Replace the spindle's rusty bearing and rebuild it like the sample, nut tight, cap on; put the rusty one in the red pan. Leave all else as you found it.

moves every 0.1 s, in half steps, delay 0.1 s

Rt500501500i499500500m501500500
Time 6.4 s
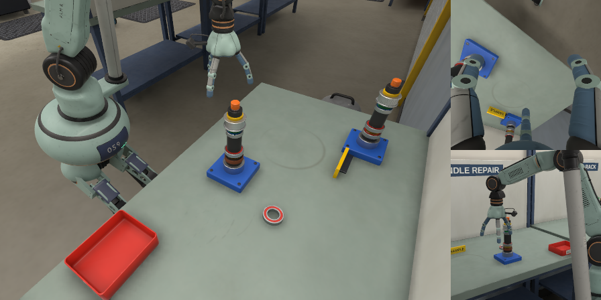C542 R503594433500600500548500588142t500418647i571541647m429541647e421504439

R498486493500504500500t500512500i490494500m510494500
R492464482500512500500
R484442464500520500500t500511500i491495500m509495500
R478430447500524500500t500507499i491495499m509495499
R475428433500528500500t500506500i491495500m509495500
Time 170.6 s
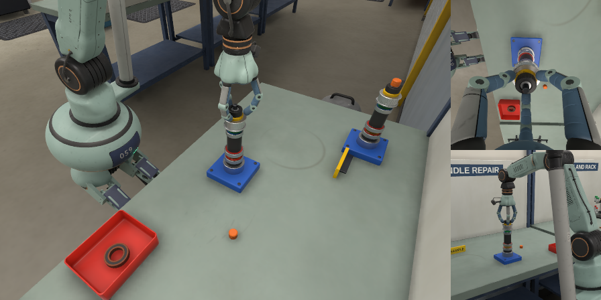C542 R510588385500600500547500412041t500472647i524514646m475515647e434506422

Rt500505500m504497500
Rt500505500i496498500m504497500
Rt500500499i500501500m502499500
R500500500500504500500t500508497i490494496m510494496
R500500500500518500500t500516492i481489489m520489489
R500500500500532500500t500522489i473484483m526484483
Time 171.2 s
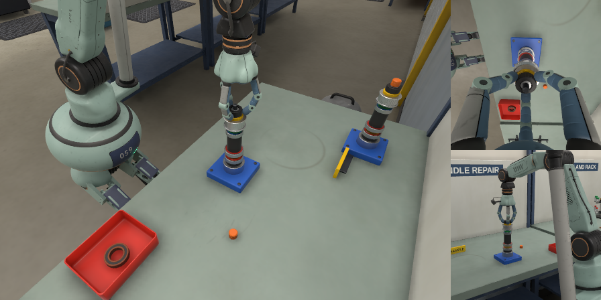C542 R510588385500600500546500411032t500476647i521512647m479512647e434506422

R500500500500538500500i474486484
R503498500500540500500m523483485
R503498500500542500500i472490485m521481485
R503498500500540500500i471492484
R503498500500532500500m519479485
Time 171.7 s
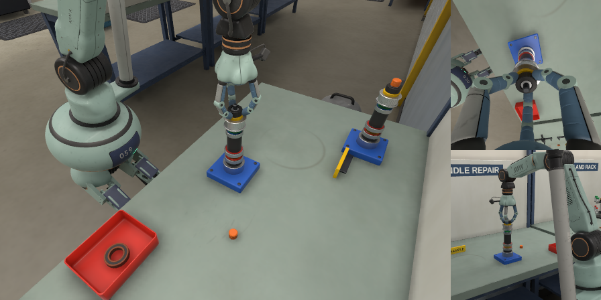C542 R510588385500600500515500401029t500478646i523507646m484515646e434506422

R503498500500522500500i470493484m519478485
R500498500500516500500i471495485m519476484
R500498500500514500500
R500498500500514500500i470497485m518473484
R499498499500516500500i470498485
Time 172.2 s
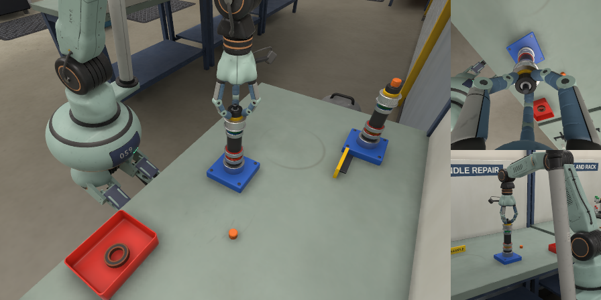C542 R510588385500600500495500400029t500478646i521506645m484517646e435506421

R499498499500516500500i470499486m518472484
R497498500500516500500i469500485m517471483
R497498500500516500500
R500500500500500500500t501520490i469502485m516469483
hold
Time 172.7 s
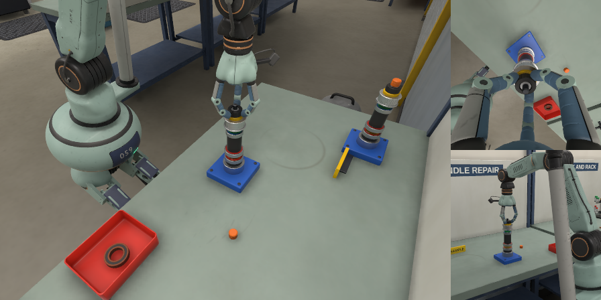C542 R511588385499600500483500401029t500478646i521505645m483517646e435506421

Rt501520490i469504486m516468483
R497500500
hold
Rt501519491i471503487m517469483
R497498500t500510496i485501495m508484494
R497496500t500499500i501500500m500500501
Rt500498500i502501500m498501500
R497494500t500496500i503503500m496502500
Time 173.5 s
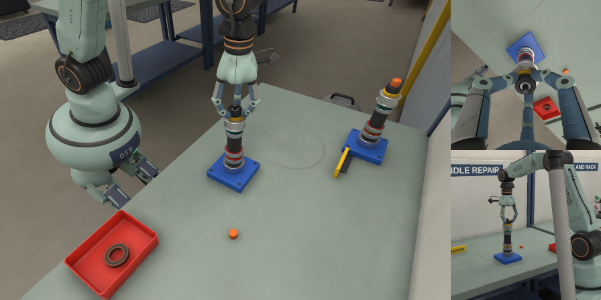C542 R511588385499600500487500401029t500478646i520506645m482517646e435506421

R497490500t500495500i504506500m494500500
R500484500t500494500i504507500m493498500
R500474500500486500500t500497500i503507500m495497500
R500462500500466500500i501504501
R500452497500452500500
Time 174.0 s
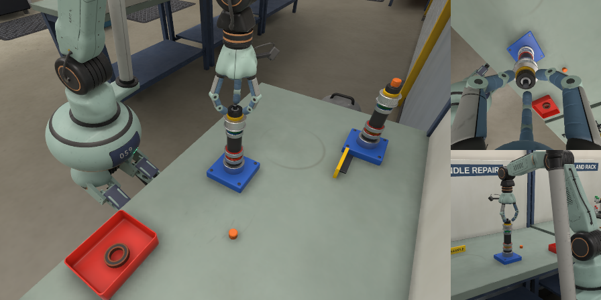C542 R510584385500600500490500401043t500470646i526513646m475517647e434505422

R501450490500446500500
R499464477500446500500
R499486463500448500500
R497508448500440500500
R497526432500424500500
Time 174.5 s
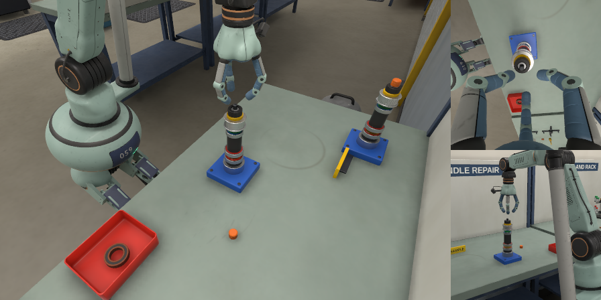C542 R510574380500600500537500407044t500470646i526515647m474516646e434506421

R497538424500412500500
R497542421500406500500
R497546421500402500500
R496550422500402500500
R497556427499404499500
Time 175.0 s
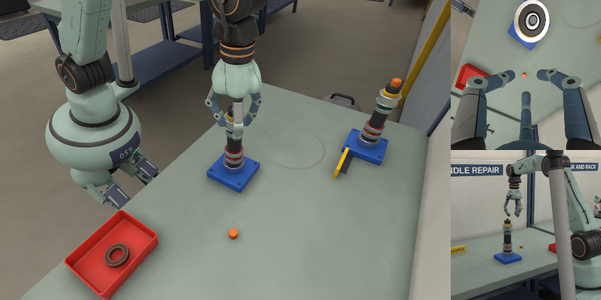C542 R509584360500600500593500463044t500471646i526515647m474516646e440512411

R497560432499404499500
R498566435500410500500
R496572439500420500500
R497582448499446499500
R497590456499478499500
